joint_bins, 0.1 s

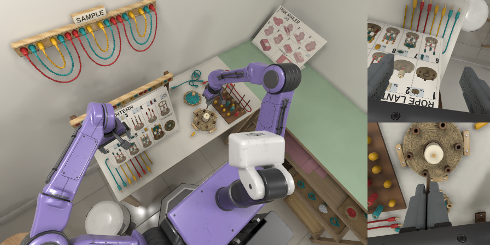R joints 154 19 -11 114 -9 -44 13, 442 -367 170, 0 -1 -100, 6 100 -1, 6. L joints 138 42 63 105 89 110 -161, 452 165 366, 0 0 -100, 0 100 0, 94. Torso joints 779. Base. Camera 121 182 1096, 30 -34 -89, -62 -78 9

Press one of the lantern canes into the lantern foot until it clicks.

125 123 132 133 128 136 131 1 128 128 128 128 128 128 128 255 128 128 128 128
